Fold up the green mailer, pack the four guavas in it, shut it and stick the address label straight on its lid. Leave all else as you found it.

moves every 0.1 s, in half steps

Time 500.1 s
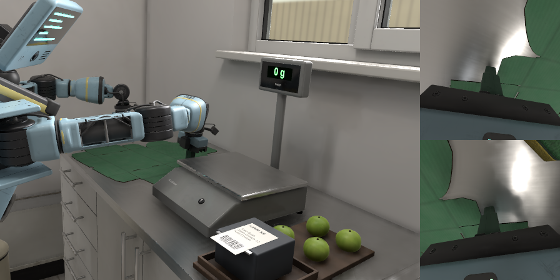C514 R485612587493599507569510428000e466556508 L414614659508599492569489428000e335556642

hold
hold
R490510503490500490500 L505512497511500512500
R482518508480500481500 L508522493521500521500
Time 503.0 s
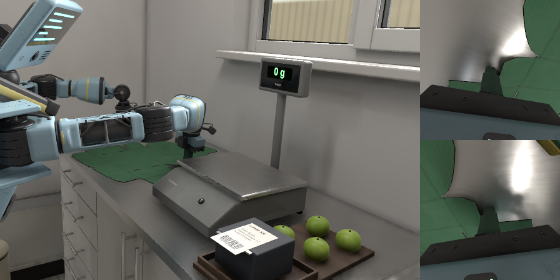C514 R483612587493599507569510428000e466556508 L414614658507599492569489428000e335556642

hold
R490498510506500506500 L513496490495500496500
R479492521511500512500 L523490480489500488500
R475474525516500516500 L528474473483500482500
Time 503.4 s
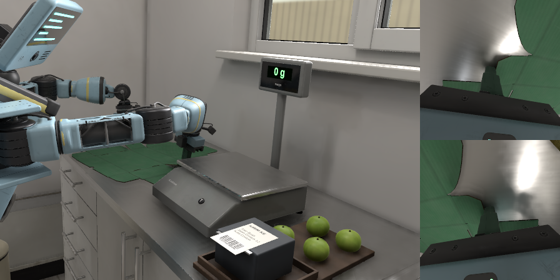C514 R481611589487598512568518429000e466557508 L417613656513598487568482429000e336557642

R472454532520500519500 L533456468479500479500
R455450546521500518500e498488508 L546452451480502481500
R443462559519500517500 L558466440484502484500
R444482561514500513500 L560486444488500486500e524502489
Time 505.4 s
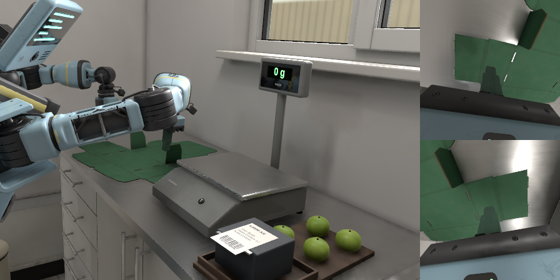C514 R464593572494600506569508428000e469543492 L398596640506600494569491428000e319545645

R437526416492500493500 L415528442507500508500
R436530414492500493500 L416532439506500510500
R437530416490500494500e505498451 L418532438506500510500e446502502
R440538421490500494500e503500460 L421540441507500508500e453504501
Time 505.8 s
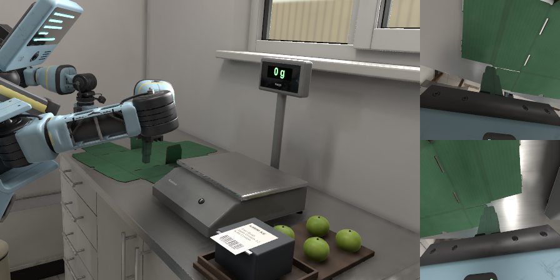C514 R451600553500600500569500428000e471543479 L379603628500600501569500428000e305546647

R446546432493500495500e502506471 L432546448506500506500
R466552459494500497500 L459552468503500505500
R488552486 L486554487
R497546499 L501546497
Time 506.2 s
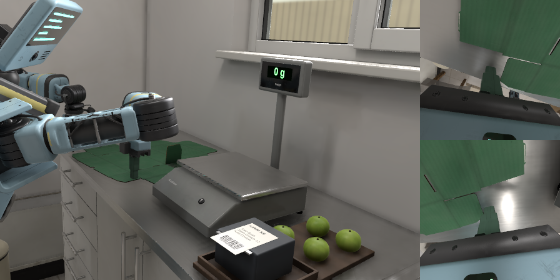C514 R445610546503600497569496428000e471546475 L372612622498600503569504428000e301549647

R498534501 L503534501
R498518501 L502516499
hold
hold
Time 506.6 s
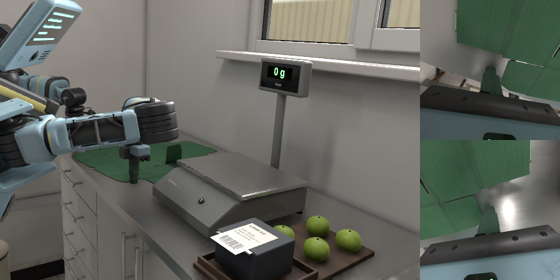C514 R445614546503600497569496428000e472548476 L372615622498600503569503428000e301551648

R498506505500498500500 L512512489
R496510509 L521512479500498500500
R493510513501498502500 L524512477
R490510515 L522512481497500499500
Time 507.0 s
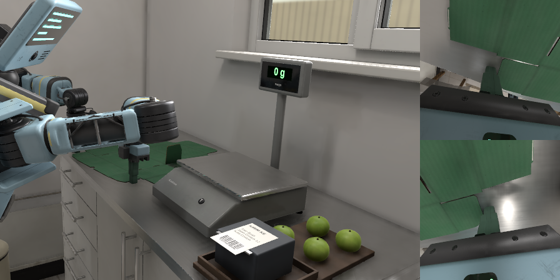C514 R444614547503600497569495428000e472548477 L374615619497600504570505429000e305550648

R490510515 L516512487
R492510514 L512512489
R494508510 L511508491
R495504507 L510504492
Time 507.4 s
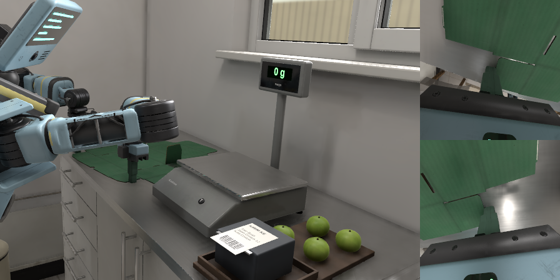C514 R443614548503600497569495428000e472548479 L375615618497600503570505428000e307550648

R497496506 L506498494
R495488507 L507488496
R493476508 L506476494e503484496
R491468509 L509470491e503480496
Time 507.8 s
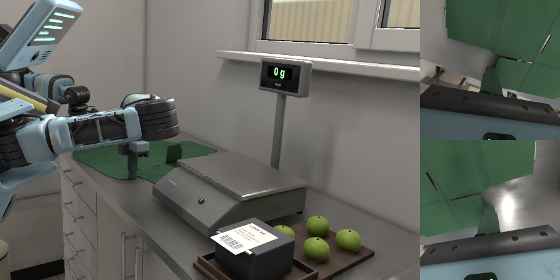C514 R443611548503600496570495428000e472547479 L376612618497600503570505429000e307549647

R489466513 L512468489e505484497
R487468514 L516466487e511484496
R485470518 L516468484e511482496
R484476516 L516476487498500497500
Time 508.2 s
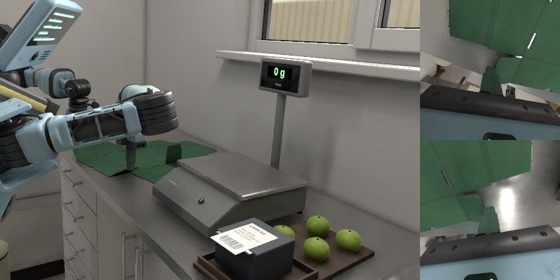C514 R441604550503600496570495428000e471543481 L378605616497600503570505429000e309545646

R499492503506500506500 L502494499494500494500
R516512487509500509500 L487512514493500492500
R522532478512500509500e508524448 L479532521490500490500
R519544480511500512500 L483544519489500488500
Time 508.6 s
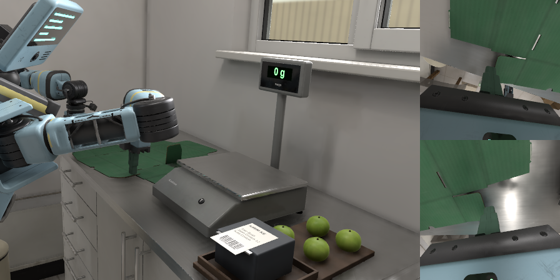C514 R444608548497600503570504428000e471546474 L375609619503600497570496429000e302548647

R510540490510500510500 L490540510490500490500
R503528498508500507500 L497528504493500492500
R502512499
L500504500499500498500
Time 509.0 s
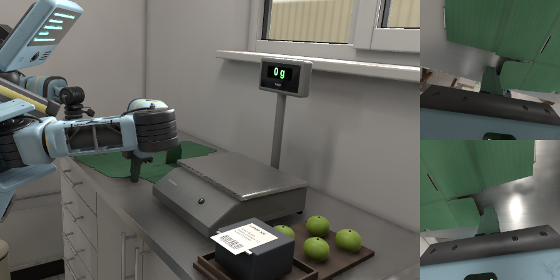C514 R445613547493599507570510429000e472551469 L374614619507599493570490429000e297553648

R500500500
hold
R499502503 L502502499
R491504509503500505500 L509510491496500497500
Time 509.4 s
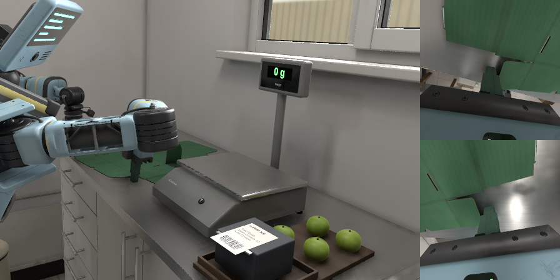C514 R444613547492599508570511429000e472551469 L375615619508599493570489429000e297553648

R485502518507500508500 L516512484493500492500
R482484521513500511500 L520490482490500490500
R482464521517500514500 L522470478485500485500e492496498
R473452529519500517500 L530454472482500480500e489492497
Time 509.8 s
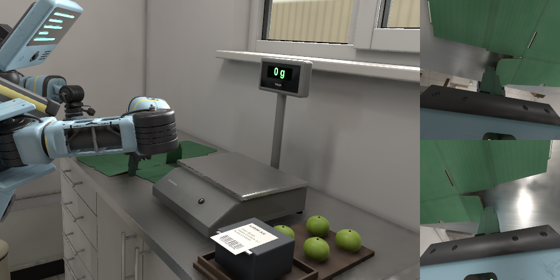C514 R441608551484597517568523431000e472552467 L378610616516598484568478431000e296553648

R461454540517500518500 L539452462482500480500e502492499
R454468549516500516500 L546462456484500484500e523494501
R451476552514500513500 L552468450488500486500e538494502
R449496552510500510500 L557490446489500488500e545496503
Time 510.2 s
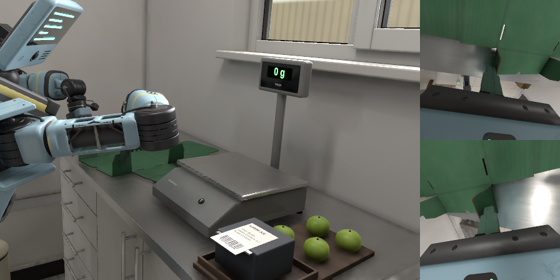C514 R430601562473592527565538434000e472550472 L388603605526593474565463434000e300552648

R452518550509502509500 L553514448490500490500
R460534543507502508500 L545534457491500491500
R468538534507500508500 L536542466493500492500
R479540521505500504500e501516518 L522544478
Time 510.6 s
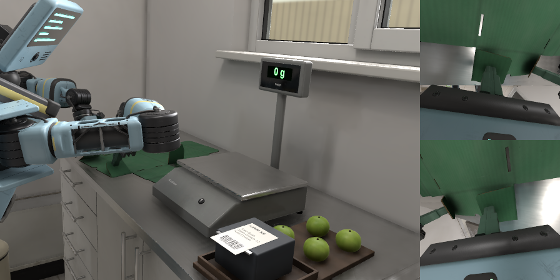C514 R422609570468589532563545436000e473555482 L397610596531589468563455436000e309555648

R490530510e500508512 L512532489
R498494501498500497500e498488505 L500492500504500503500
R509460491493500492500 L490454510507500508500
R521434479486500487500 L478428522515500515500
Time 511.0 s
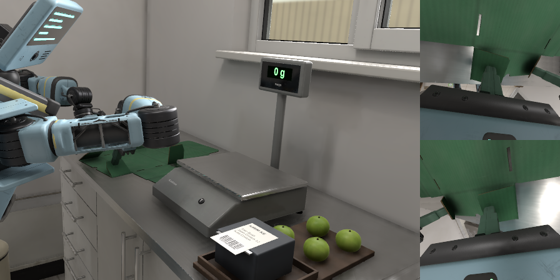C514 R423605570472592529564540435000e472552483 L396606597528592472564460435000e312553648

R531422469480498481500 L465420531521500521500
R545420461478498478500 L451422536524500526500
R554430465479498479500e487446493 L443436534525500525500e487440484
R550450500480494481500e483454523 L457458517528498517500
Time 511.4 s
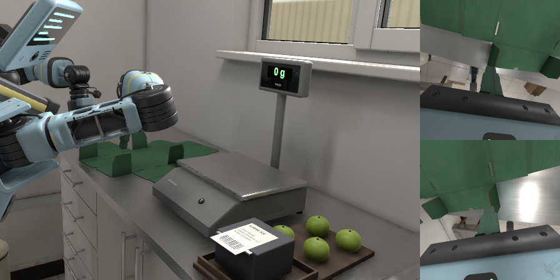C514 R433589563487598514569519431000e470541482 L386591604513599490569484430000e310541645

R537468537484490484500 L476480497533498509500
R515486572488488486500 L496500481530498501500
R500500591491486489500 L509508475526498497500
R491506599492486490500 L508508482517500497500
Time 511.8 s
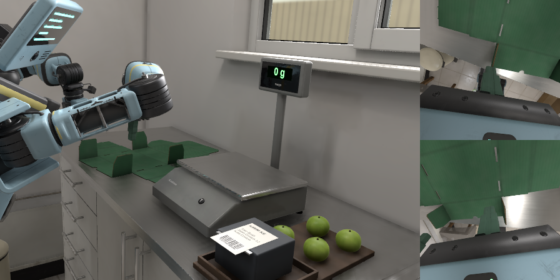C514 R436586579495600504577506436000e464536500 L385590600512599511570499429000e316532642

R489506595493488492500
R491506578496490493500e454496578
R494504556499492494500e463496557
R498500529500496496500 L499498498
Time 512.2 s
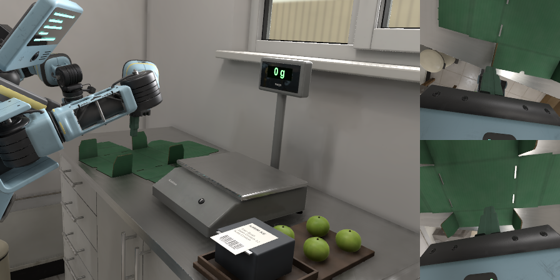C514 R434587594500600500581500442000e455536518 L385591600512598512570500429000e317532641

hold
hold
hold
R499516519500498500540 L500500500500500500536
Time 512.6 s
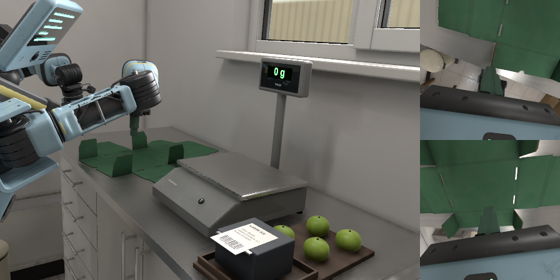C514 R434587595500600500581500442000e455536519 L385590600512598512570500429000e317532641

R498534538499498498540
R496552555498498497540 L501502502
R497562564498498497540 L501504502
R496574555499498498540 L506522503
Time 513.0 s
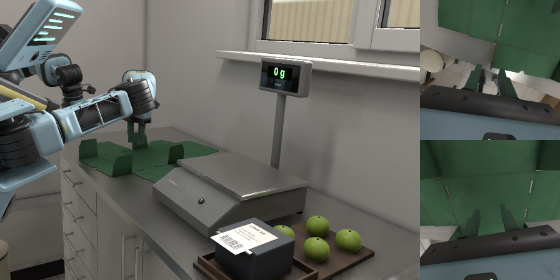C514 R433599607502600498582498443049e449543529 L386591600513598512570500429036e317532641

R497578536501498497540 L513542502
R500570516501500497540 L515548503498500501500
R502554503502500499529 L514544504
R500542500 L508528502
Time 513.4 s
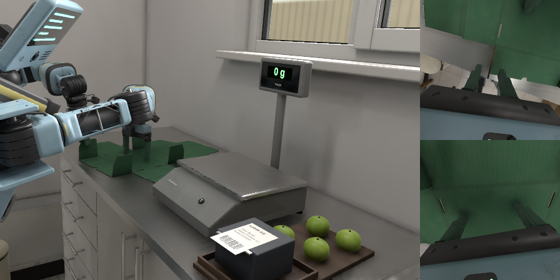C514 R433613610502600499583497444100e446551534 L389601601512599512570500429036e321537642

R499532498500500500500
R500526500
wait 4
L502500503
L503500505
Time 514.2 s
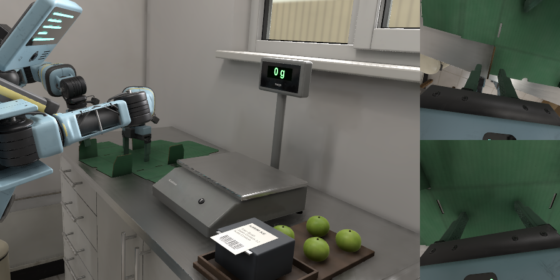C514 R433613610503600499583497444100e447552534 L388601601512599512570500429036e321538642

hold
hold
hold
L502500503501500502494
hold
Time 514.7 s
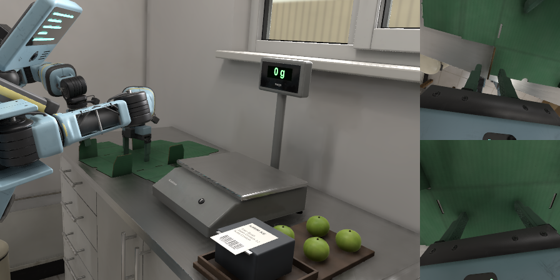C514 R433613610503600499583497444100e447552534 L388601601512599512570500429036e322537642

hold
L504502503500500500494
hold
L501502502498500501494
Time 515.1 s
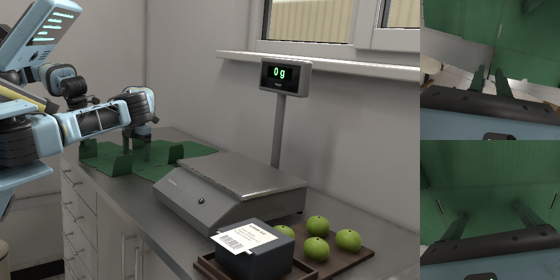C514 R433613610503600499583497444100e447552534 L389601601512599512570501429024e322537642

hold
L502502503499500498494
hold
L502500503500500500496
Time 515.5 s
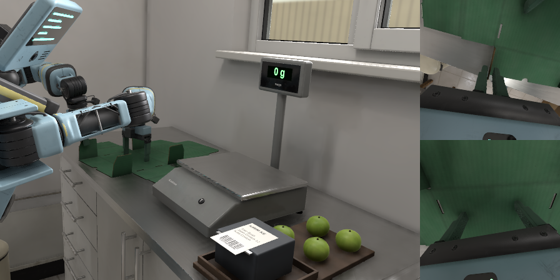C514 R433613610503600499583497444100e447552534 L389601601512599512570500429012e321538642

Le501492497
L502502503500500500497
L501502502
hold
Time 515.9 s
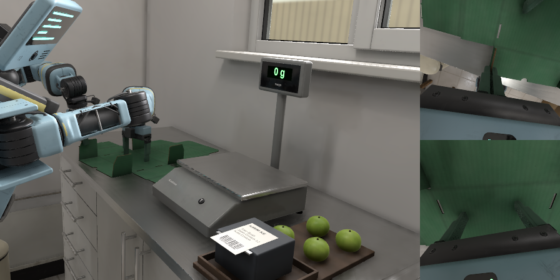C514 R433613610503600499583497444100e446552534 L389601601513599512570499429003e321537642

hold
hold
L509494511504500500500
L519486522508500498500
L529480532510500492500
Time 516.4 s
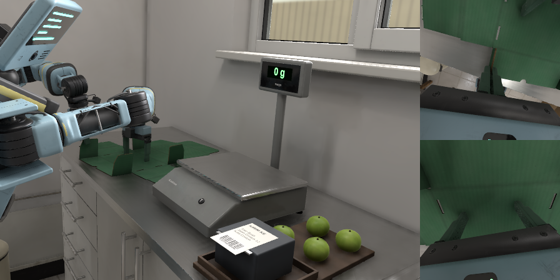C514 R433613610503600499583497444100e446552534 L390600602513598512570500429003e322536642

L538480539513500490500
L545486544516498487500
R498526497 L547494547515498485500e507496496
L548504549515498485500e506502499
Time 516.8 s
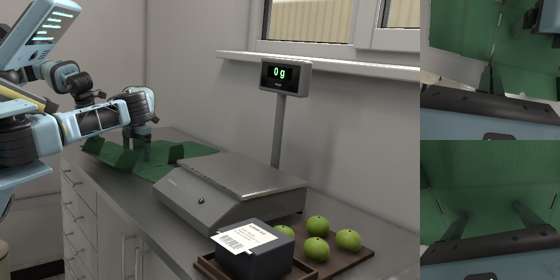C514 R434613610503600500582497443099e446552534 L398597609520596520569501428003e323535641

L548512549513498486500e511506499
L546524545512498489500
L541532541509498491500
L537542537506498494500
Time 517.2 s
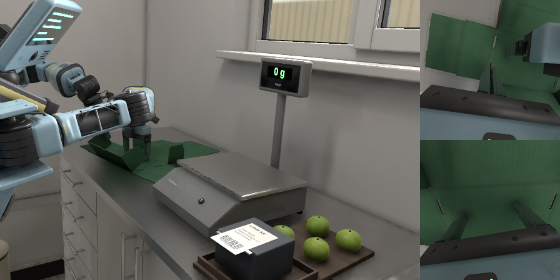C514 R434613610503600500582497443099e446552534 L407599618527592527570500428003e325537641

L532548533
L525552525502500499500
L517554518
L513554511
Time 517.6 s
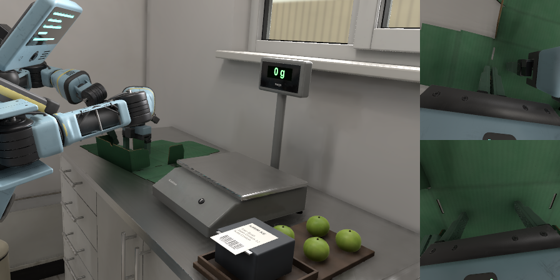C514 R434613610503600500582497443099e446552534 L413606623529591528570500428003e328542642

L510550506
L506546503
L502548503
L502550503497496504504
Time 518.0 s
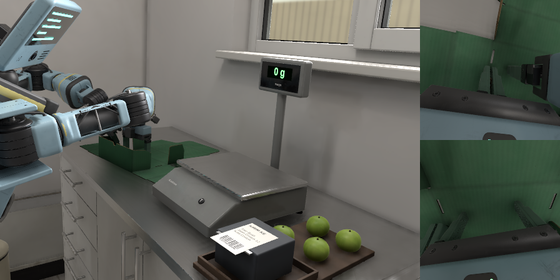C514 R434613610503600499582497443099e446552535 L414611624531591529568500427003e329545642

L502546503
L502538503
hold
hold
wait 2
